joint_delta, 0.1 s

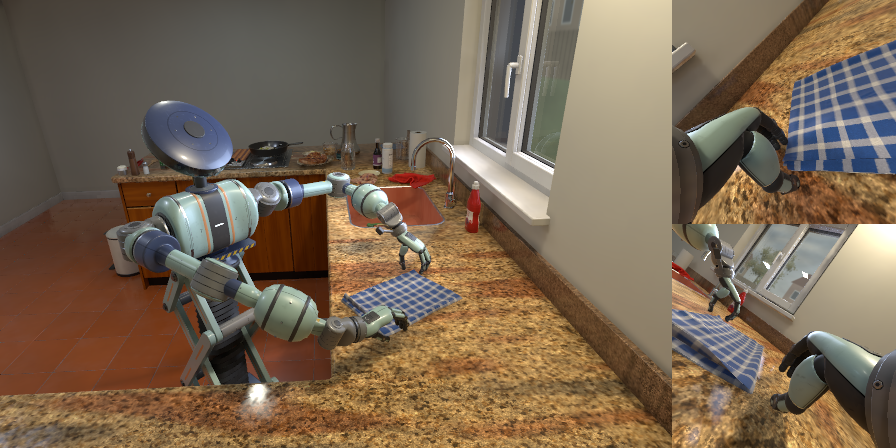R joints 92 -3 -132 40 42 40 69, 693 153 45, 16 59 -79, 19 77 61, 36, tips 15 22 124, 21 73 125, 4 72 125, -12 73 121. L joints 48 85 -52 105 61 -56 43, 521 513 23, 0 0 -100, -96 -27 0, 50, tips 15 -14 125, 21 -80 126, 4 -79 125, -13 -80 122. Torso joints 387. Camera 1242 -621 771, -64 66 -39, 73 68 -3

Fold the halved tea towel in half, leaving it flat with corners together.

R500500500500500500500501t500500500 L502500501501502497499500t500500500i500500500m500500501r500500500
